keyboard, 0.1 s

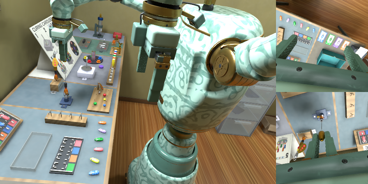R -250 348 746, 0 100 0, 2 0 -100, 14. L 51 196 367, 0 100 0, 18 0 -98, 110. Base. Camera 578, 9 53 84, 99 -16 0

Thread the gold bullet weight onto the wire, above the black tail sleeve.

R> x14
